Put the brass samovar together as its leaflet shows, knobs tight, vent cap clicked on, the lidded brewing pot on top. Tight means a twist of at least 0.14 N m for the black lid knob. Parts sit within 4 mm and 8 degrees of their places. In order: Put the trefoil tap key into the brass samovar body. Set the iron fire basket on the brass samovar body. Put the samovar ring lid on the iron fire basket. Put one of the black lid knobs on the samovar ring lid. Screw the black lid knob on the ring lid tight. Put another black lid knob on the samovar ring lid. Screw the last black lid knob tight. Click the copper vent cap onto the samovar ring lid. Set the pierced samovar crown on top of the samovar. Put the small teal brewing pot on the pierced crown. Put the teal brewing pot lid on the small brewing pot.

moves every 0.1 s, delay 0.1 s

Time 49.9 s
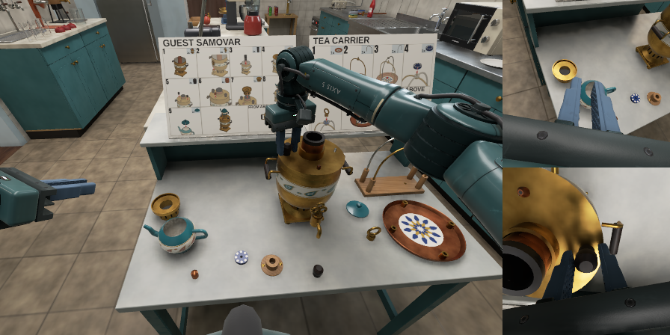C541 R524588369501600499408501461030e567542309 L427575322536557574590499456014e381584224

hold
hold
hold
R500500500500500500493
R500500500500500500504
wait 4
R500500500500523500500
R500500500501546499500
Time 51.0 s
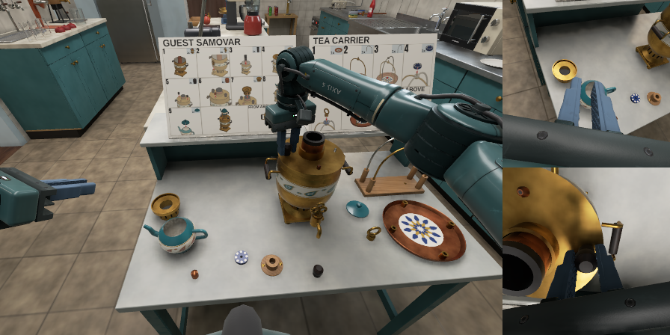C541 R524588369501600499407501464024e568542309 L427575322536557574590499456014e381584224

R500500500501554499500
R500500500501555499500
R500500500501555499500
R500500500501555499500
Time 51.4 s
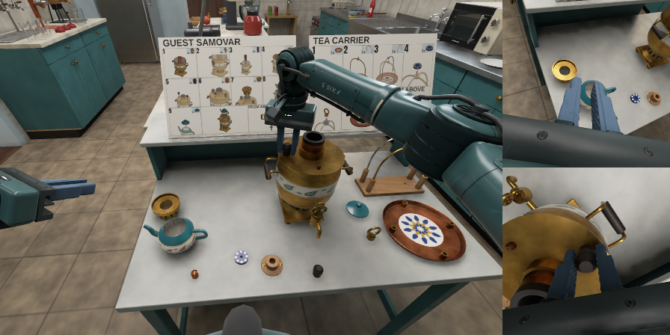C541 R524588369501600499410501543024e567542309 L427575322536557574590499456014e381584224

R500500500501555499500
R500500500501556499500e499504500
R500500500501555500500
R500500500501555500500
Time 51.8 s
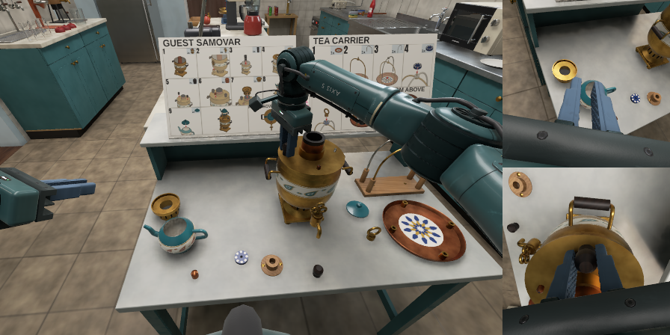C541 R524588369500600499470501595024e567544309 L427575322536557574590499456014e381584224

R500500500501555499500
R500500500501555499500
R500500500501555499500
R500500500501555499500
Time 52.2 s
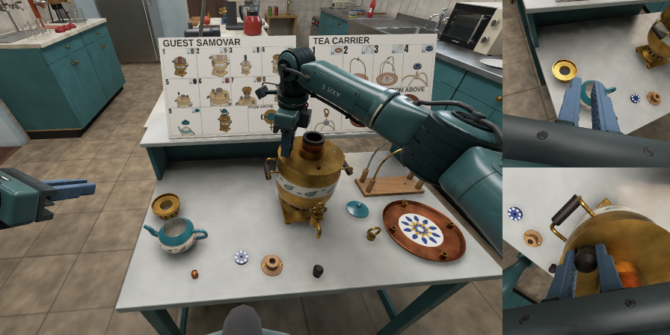C541 R524588369500600499550501587024e567545309 L427576322536557574590499456014e381584224

R500500500502555499500
R500500500502555499500
R500500500501555499500
R500500500501555499500e498505500
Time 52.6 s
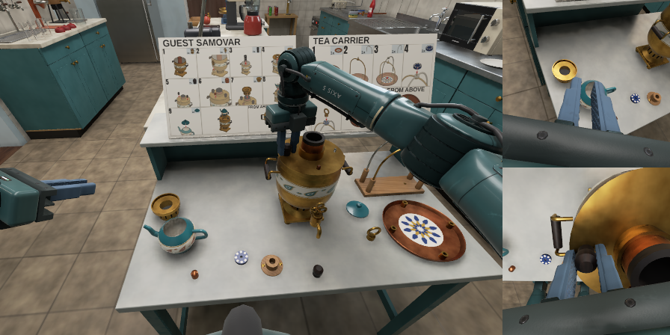C541 R524588369500600500597501523024e568545309 L427576322536557574590499456014e381584224

R500500500501555499500
R500500500501555499500
R500500500501555499500
R500500500501555499500
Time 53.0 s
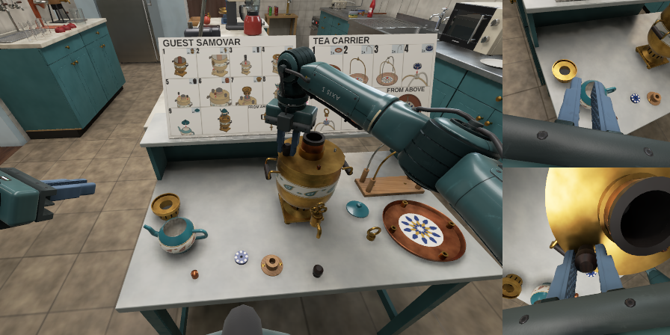C541 R524588369500600500583500444024e567547309 L427575322536557574590499456014e381584224

R500500500501555499500
R500500500501555499500
R500500500501554499500
R500500500501556500500
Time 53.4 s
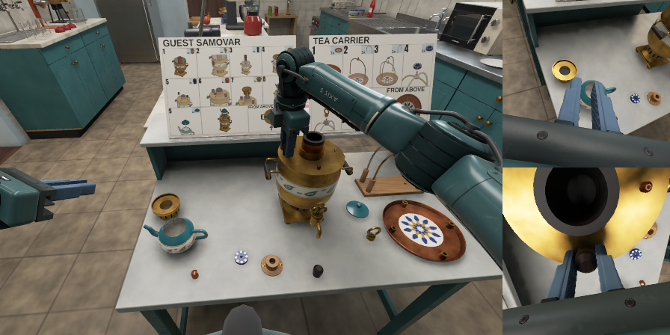C541 R524588369501600500516500401024e566548309 L427575322536557574590499456014e381584224

R500500500501556500500
R500500500501551499510
R500500500501531499506e497506499
R500500500501511500500
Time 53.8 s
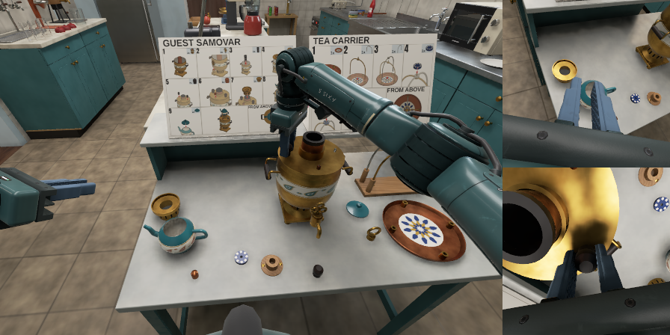C541 R524589369502600499443500418024e565549309 L427575322536557574590499456014e381584224

hold
hold
hold
hold
hold
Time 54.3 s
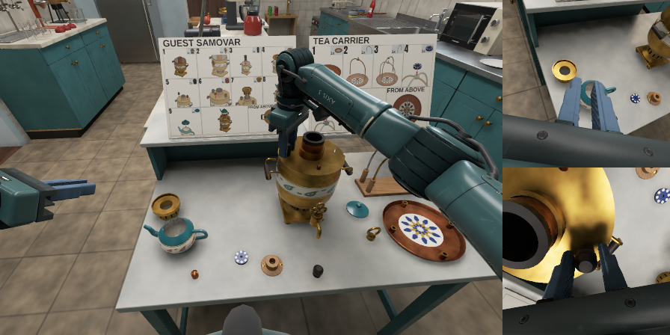C541 R524589369501600500440501420030e565551309 L427576322536557574590499456014e381584224

R500500500500478500500
R500500500499455500500
R500499500499446500500
R500500500499445501500
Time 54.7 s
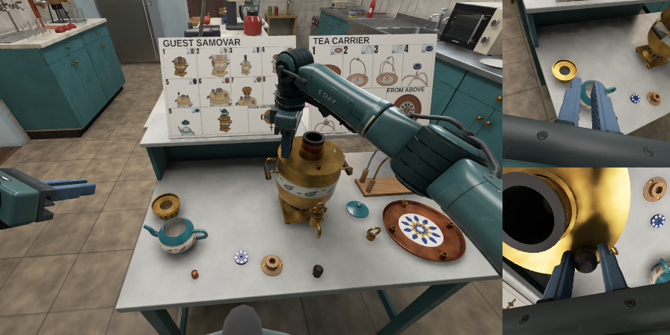C541 R524589369501600500479500402030e565550309 L427576322536557574590499456014e382584224

R500500500499445501500
R500500500499445500500
R500500501499445500500
R500500500499445501500
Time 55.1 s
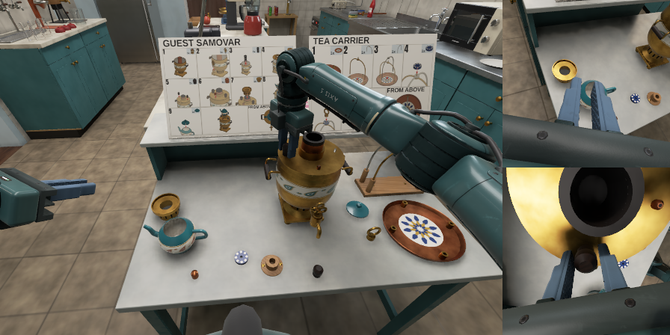C541 R524589369501600500557500418030e567548309 L427576322536557574590499456014e381584224

R500500500499445501500
R500500500499445501500
R500500500499445500500
R500500500500445500500
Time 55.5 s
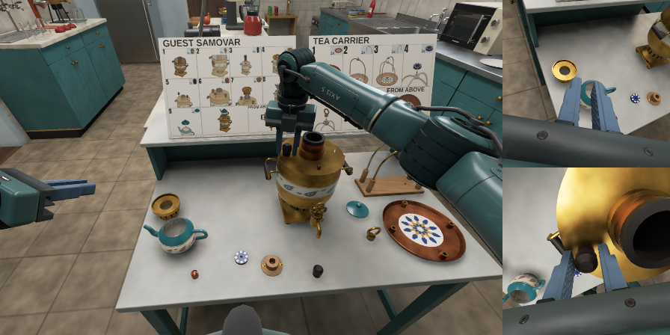C541 R524589369500600500599500486030e567547309 L427576322536557574590499456014e382584224

R500500500500445501500
R500500500499445501500
R500500500499446500500
R500500500499445500500
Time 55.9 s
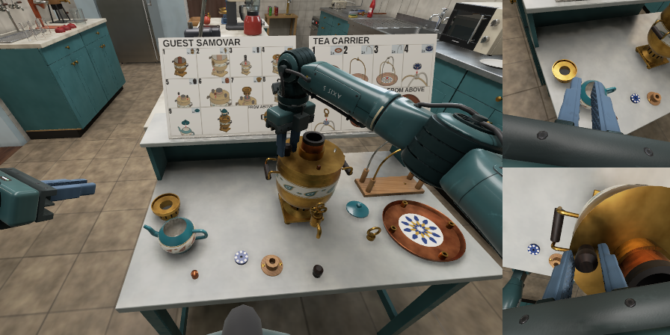C541 R524589369500600500578500563030e568545309 L427576322536557574590499456014e381584224

R500499500499445501500
R500499500499445501500
R501500500499445500500
R500500500499446500500
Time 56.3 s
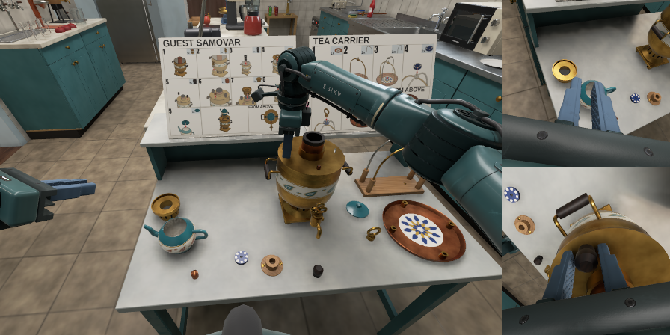C541 R524588369500600499507501600030e568544309 L427576322536557574590499456014e381584224

R500500500499445500500
R500500500499445501500
R500500500499446501500
R500500500499445500500e498503500
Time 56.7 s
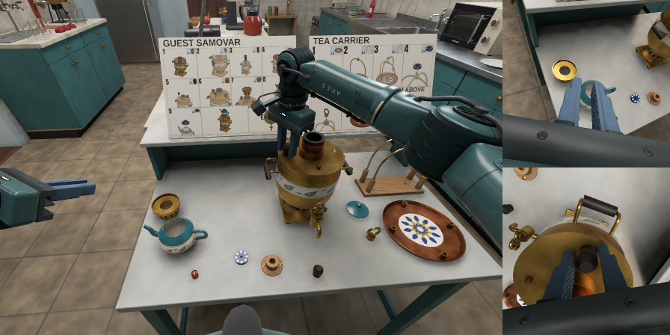C541 R524589369500600499432501573030e567543309 L427576322536557574590499456014e381584224

R500500500499445500500
R500501500499445500500
R500500500499444500500
R500500500499448501500
